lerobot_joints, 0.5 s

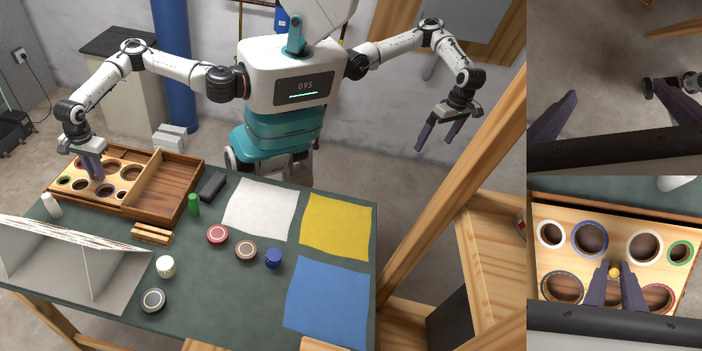R joints 86 139 -94 98 -88 83 -5, 42 -671 52, 0 0 -100, -58 -81 0, 19. L joints 12 106 -7 114 106 -88 21, 341 452 152, 0 0 -100, 0 -100 0, 128. Torso joints 348. Base. Camera 930 -493 898, -62 30 -73, 37 93 7
{"right_j1.pos": 85.9, "right_j2.pos": 138.6, "right_j3.pos": -93.8, "right_j4.pos": 98.0, "right_j5.pos": -88.0, "right_j6.pos": 83.2, "right_j7.pos": -5.3, "right_grip.pos": 15, "left_j1.pos": 11.5, "left_j2.pos": 105.7, "left_j3.pos": -7.3, "left_j4.pos": 113.6, "left_j5.pos": 105.8, "left_j6.pos": -88.0, "left_j7.pos": 20.8, "left_grip.pos": 100, "t1.pos": 347.5, "forward.pos": 0.0, "left.pos": 0.0, "turn_left.pos": 0.0}

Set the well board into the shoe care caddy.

{"right_j1.pos": 86.5, "right_j2.pos": 138.3, "right_j3.pos": -95.9, "right_j4.pos": 97.6, "right_j5.pos": -88.6, "right_j6.pos": 81.6, "right_j7.pos": -5.4, "right_grip.pos": 0, "left_j1.pos": 11.2, "left_j2.pos": 105.9, "left_j3.pos": -6.4, "left_j4.pos": 113.4, "left_j5.pos": 106.3, "left_j6.pos": -88.5, "left_j7.pos": 20.8, "left_grip.pos": 100, "t1.pos": 343.2, "forward.pos": 0.0, "left.pos": -0.1, "turn_left.pos": 0.0}
